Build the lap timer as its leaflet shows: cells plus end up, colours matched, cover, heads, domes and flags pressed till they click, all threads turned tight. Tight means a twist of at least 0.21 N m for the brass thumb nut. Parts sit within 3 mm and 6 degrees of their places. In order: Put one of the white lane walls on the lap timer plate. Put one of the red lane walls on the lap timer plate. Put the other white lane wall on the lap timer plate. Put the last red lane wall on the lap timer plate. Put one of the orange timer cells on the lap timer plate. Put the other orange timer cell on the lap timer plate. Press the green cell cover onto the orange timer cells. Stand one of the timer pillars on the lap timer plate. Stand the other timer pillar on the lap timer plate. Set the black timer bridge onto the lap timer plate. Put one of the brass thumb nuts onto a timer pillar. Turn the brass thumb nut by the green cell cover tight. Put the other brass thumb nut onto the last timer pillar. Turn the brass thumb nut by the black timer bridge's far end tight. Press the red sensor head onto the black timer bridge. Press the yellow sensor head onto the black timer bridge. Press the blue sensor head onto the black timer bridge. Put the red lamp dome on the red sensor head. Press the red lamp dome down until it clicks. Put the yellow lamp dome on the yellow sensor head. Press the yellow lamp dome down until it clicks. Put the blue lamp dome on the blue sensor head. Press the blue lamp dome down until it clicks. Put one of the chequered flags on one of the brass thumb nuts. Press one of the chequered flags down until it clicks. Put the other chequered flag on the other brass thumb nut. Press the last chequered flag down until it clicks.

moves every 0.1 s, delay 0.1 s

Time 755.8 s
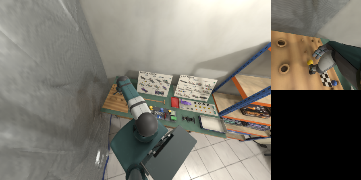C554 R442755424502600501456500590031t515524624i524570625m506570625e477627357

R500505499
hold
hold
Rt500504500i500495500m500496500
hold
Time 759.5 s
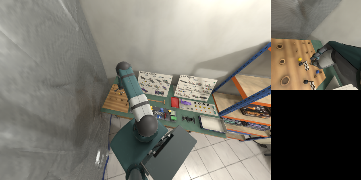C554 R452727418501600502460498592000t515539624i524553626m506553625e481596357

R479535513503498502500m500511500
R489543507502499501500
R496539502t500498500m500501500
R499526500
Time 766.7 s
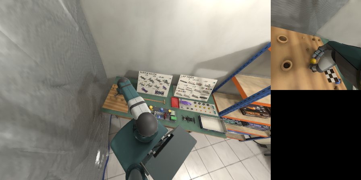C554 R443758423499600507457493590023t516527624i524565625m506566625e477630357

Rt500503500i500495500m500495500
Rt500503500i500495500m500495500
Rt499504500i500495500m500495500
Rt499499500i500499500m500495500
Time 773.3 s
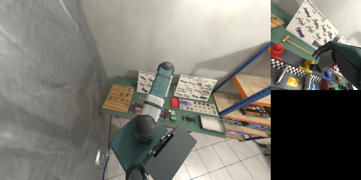C554 R543724360504599512542487590027t515525624i524568626m506568625e546594356

R505501510
R503507506
R501509503
R500507501
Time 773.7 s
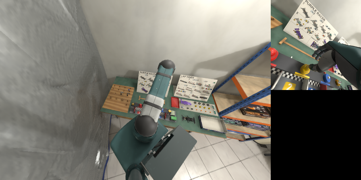C554 R545723364504599512542488590027t515525624i524568626m506568625e545591355

R500505502
R501501502t501500501
R501497502
R500495501
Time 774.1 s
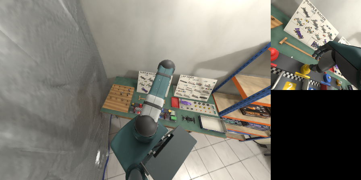C554 R545723364503599511542488590029t515524625i524568626m506568625e545590355

R500496499
R500498499
hold
hold
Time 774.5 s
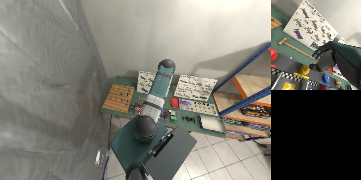C554 R545722364504599512542488590027t515526625i524568626m506568625e545589355

R500496500
R500493500
R500495500
hold
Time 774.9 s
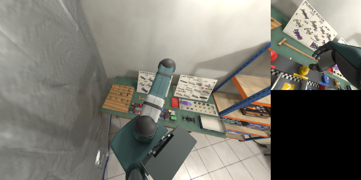C554 R545720364504599512542487590027t515526625i524568626m506568625e545587354

hold
hold
Rt499496500i499506501m500496498
Rt499485501i497518502m499483486
Rt500472500i497530500m499476467
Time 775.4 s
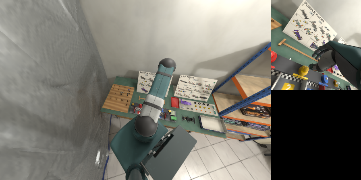C554 R545720364504599512542487590028t515525625i524569626m506567625e545587354

Rt500468498i493529497m500482457
Rt501477497i494519496m501494467
hold
Rm501501494
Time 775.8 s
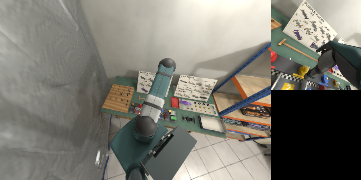C554 R545720364504599512542487590066t515492624i517603625m505543580e545587354

hold
Rm500500499
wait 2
R499492501t500506501i499494501
R496486503500499500500t500517502i499482502
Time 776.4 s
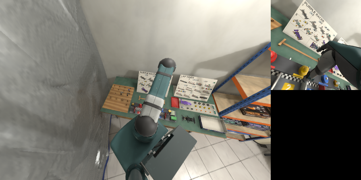C554 R545720364504599512542487590071t515488623i516605624m506544574e544586353

R483487510500496502500t500516501
R469492519500492503500t500512500i500487500
R458501526499490504500t499511500i500489500
R452509531499489505500t499514500i500489500
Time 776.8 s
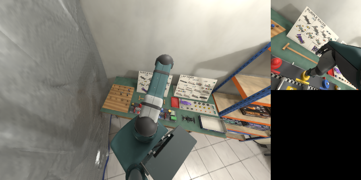C554 R538715369501599512536488592045t516505625i515587626m506544574e537581354

R450513532499490506500t500513500i500488500
R450513534499491506500t500510500i500493500
R451513536498492505500t500503500i500494500
R453513538498493505500t500502500i500496500
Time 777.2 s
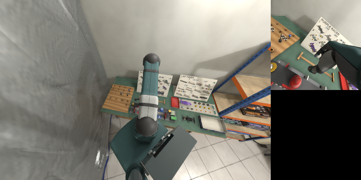C554 R517720382491599510523493597024t515520625i515574626m506544574e520583359

R457513542498495505500t501500500i500498500
R460513545498497505500t501505499i501494499m500500499
R464512548498499505500t500503500i500499500m500500501
R467513549498500505500t500504499i500495499m500499500
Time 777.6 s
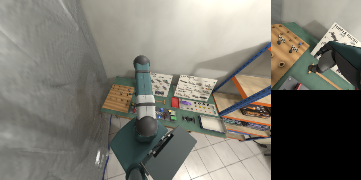C554 R498726400483598505515498599019t515522624i515570625m506544574e507588361

R470513551498501504500t499500500i500502500m500500501
R473513553497502504500t500499500i500502500
R475515553498503504500
R477519549498503504500
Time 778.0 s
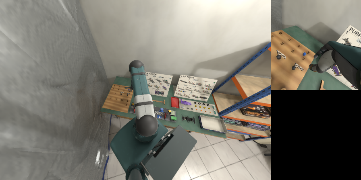C554 R484732423477597500516503599016t515525624i516569625m506543574e500598363

R483529538499502503500
R490537524500501502500
R497532512
R501521504
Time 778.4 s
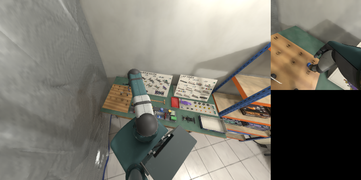C554 R476744439473596498519507598018t515524624i516570625m506544575e497618364

R502510500
hold
hold
hold
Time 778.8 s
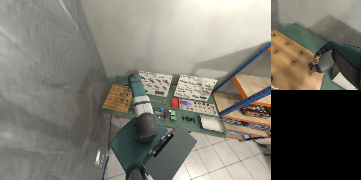C554 R476750440472596499519506598018t515524624i516570625m506544575e497625364

hold
R501504500
R502510500
R501515500
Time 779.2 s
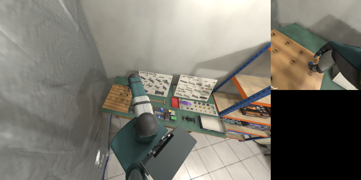C554 R476751440472596499519506598018t515524624i516570625m506544575e497625364

R500517500500500500500
R500514500
R501510500
R501505500
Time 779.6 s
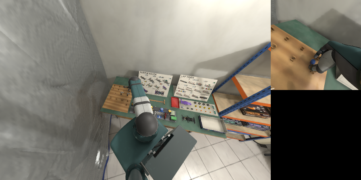C554 R476758440473596499519507598018t515524624i516570625m506544575e497633363

hold
R500501499
Rt499500500i499501500
Rt499505500i499496500
hold
Ri500496500
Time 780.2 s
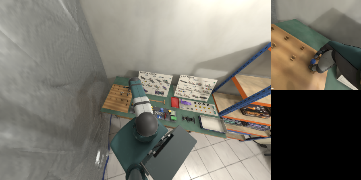C554 R476758440472596499519506598017t516525624i515569625m506544575e498634363

Rt499504500i500495500
Rt499504500i500495500
Ri500495500
Rt499504500i500495500
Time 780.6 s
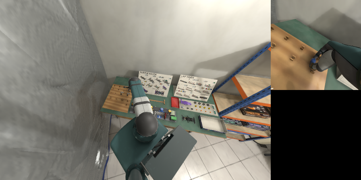C554 R477758440472596499519506598008t516530624i515564626m506544575e498634363

Rt500501499i501497499
Rt500506498i501493498m500500498
Rt501511497i502488496m500500497
Rt501512496i502488496m500500497
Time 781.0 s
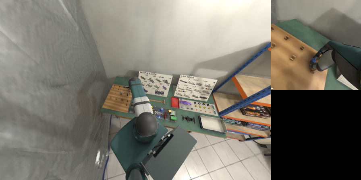C554 R477758440473596499519506598006t516531624i516562625m506544574e498634363

Rt501513496i502488496m500500497
Rt501508498i501492498m500500497
Rt500505499i500495499m500500497
Rm500500497
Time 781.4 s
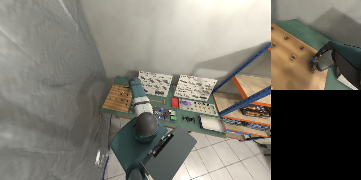C554 R476758440473596499519506598005t516532624i516561625m506544570e498634363

R500499500t501508498i501493498m500500497
R500493500t500509498i501492498m500500497
R500484500t500508498i501493498m500500497
R502469498t501505499i501495499
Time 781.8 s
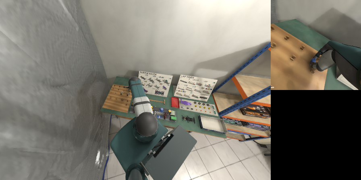C554 R476756440472596499519506598006t516532624i515562625m506544566e497630363

R506459492500501500500t501505499
R516464476499503500500t501506498i501494498
R527475460499504500500t501508498i501492498
R533482451500505500500t501509497i501491497m500501499
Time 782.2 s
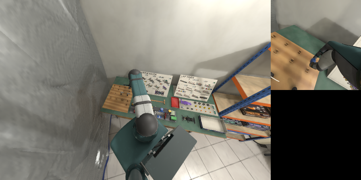C554 R480743435472596500521506598006t516532624i516562626m507544565e499614365

R534486449499505500500t500510497i501490497
R534488449499506500500t501512497i502489497
R535488450499507500500t501513496i502488496m500500499
R537487451499508500500
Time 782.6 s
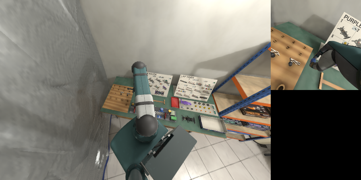C554 R495736413472596503529506595006t516532624i515561625m507545564e506598364

R540487452499509500500
R542488454499510500500
R543488456500511500500
R546488458500513500500
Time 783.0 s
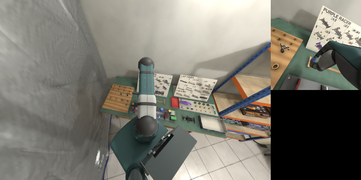C554 R511730393473596506542506591006t516532624i516561625m507545563e517590362

R548488461499514500500
R551487463499516500500
R553487464500517500500
R554488466500518499500
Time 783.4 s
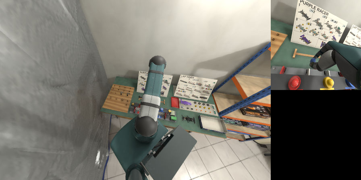C554 R531724376474596511561507579006t516532624i515561625m507545563e534585357

R555488467499519500500
R555488468499519500500
R554489468500519499500
R550496470500517499500
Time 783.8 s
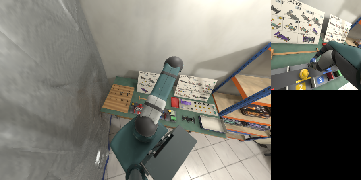C554 R554718362478596518580507560006t516532624i515561625m507545563e553580346

R543504475499514499500
R528511484499509500500
R512515493
R504510497500501499500t501510497i501490497
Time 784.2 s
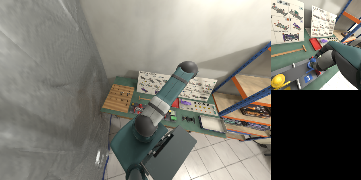C554 R571719353482596522590507542006t516532624i515561625m507545563e565581337

Rt501506498i501494498
Rt501505499i501495499m500500501
hold
Rm500500502
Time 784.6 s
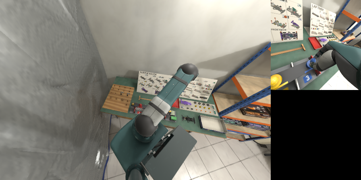C554 R572722352483596522591506541006t516532624i515562625m507545563e567584337

hold
hold
R500505500500499499500
R500509501500498498500
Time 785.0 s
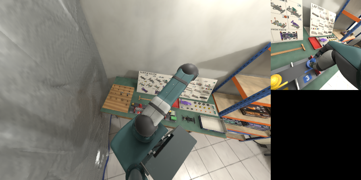C554 R572722352483596522591506541007t516532624i516562626m507545565e567584337

R500510501500497498500
R500510501500498498500
R500509500500499499500
R500507500
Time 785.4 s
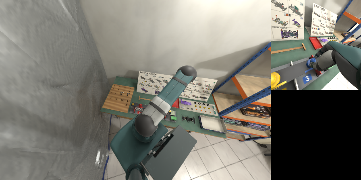C554 R572726352486597521590504544007t516532624i516562626m507545565e569590339

R500504500
hold
hold
Rt500504499i500496499
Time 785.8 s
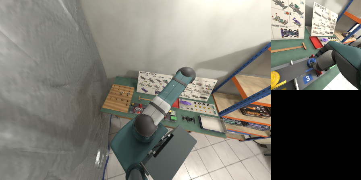C554 R572728352486597521589503545006t516532624i516562626m507545565e569591339

Rt500501500i500499500
Rt500499500i500501500
Rt500497500i500503500
Rt500495500i500505500
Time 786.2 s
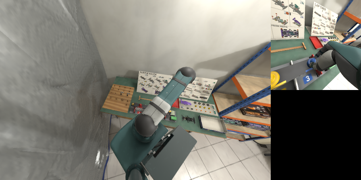C554 R572728352486597521589503545008t516531624i515563626m507545565e569591339

Rt500495500i500505500m500500502
Ri500503500m500497505
Rm500498505
R500499500i500499499m500500502
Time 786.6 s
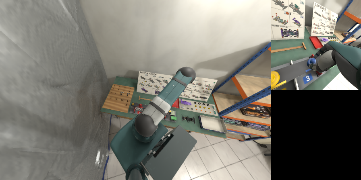C554 R572728352486597521589504545015t516526624i515568626m507544567e569591339

R500494500t499500500m500500502
R501488500m500500502
R508487504m500499503
R514490508500501500500m500500502
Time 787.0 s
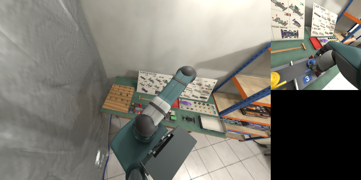C554 R573724352486597521590503544014t515526624i516568625m507543571e568586338

R512499507m500500502
R507507505
R503509502m499501501
R501508500
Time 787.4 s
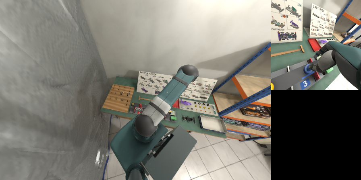C554 R577724355486597521590504544015t515525624i516568625m507542573e569586337

R501506500m500501501
R501504501t500502500
R501499501
R501495500
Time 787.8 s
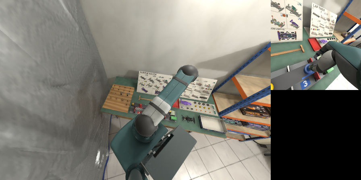C554 R577725355485597521590504544016t515524624i516568625m506543574e569586337

R501495499t501502500
R500497499t501500500
hold
R500500500
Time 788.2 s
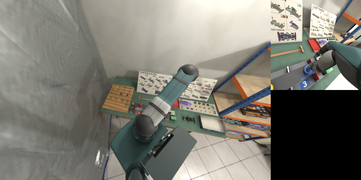C554 R577723355486597521590504543014t515526624i516568625m507544574e568584337

hold
R500496499
R500493500
R500495500
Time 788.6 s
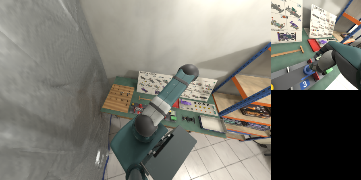C554 R577722355486597521590503543015t515526624i516568625m506544574e568584336

R500498500
hold
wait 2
Rt500496501i500506502m499500504
Rt499485502i501516502m499502520
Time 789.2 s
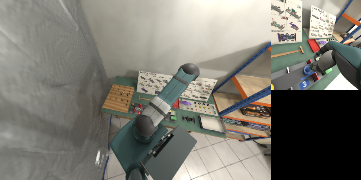C554 R577721355486597521590503543015t515526624i516568625m506544574e568582336

Rt500472501i505529501m498523542
Rt500468498i505527499m498556544
Rt500477496i506520496m501553526
Ri504509497m502538506
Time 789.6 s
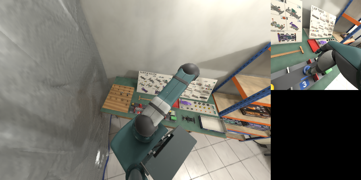C554 R577721355486597521590503543067t515499626i519597627m504567619e568582336

Rt500496499m502516500
Rm501507500
hold
R500499500t500510502i501497500m500494500
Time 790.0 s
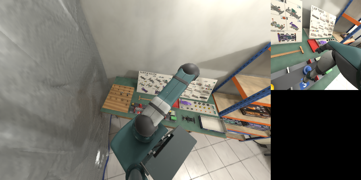C554 R577721355486597521590503543096t515488623i523601626m506606625e568582336

R499492501t500511502i501491500m500488500
R496486502500498500500t500514501m500488500
R483486510500493498500t500510500i500496498m500488500
R469490518499486497500t500509499i500494499m500488500
